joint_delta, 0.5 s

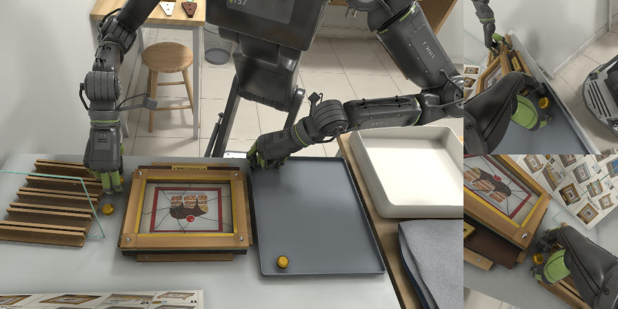R joints 22 34 -33 102 35 -64 9, 488 -177 815, -1 0 -100, 90 44 -1, 40, tips 15 20 124, 24 76 124, 6 74 125, -10 40 61, -22 39 55. L joints 9 57 -45 129 57 -53 -21, 275 137 818, 0 -1 -100, -30 95 -1, 41, tips 15 -18 124, 24 -75 125, 6 -73 125, -10 -41 61, -22 -40 55. Torso joints 458. Base. Camera 828 210 1452, -64 -20 -75, -39 92 9

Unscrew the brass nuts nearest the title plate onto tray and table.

R525511511542519446517556t500467499i500527501m500533500r500500503l501500505 L528521522551528461537555t500531498i500470499m500465499r500501505l501501504 B500500500
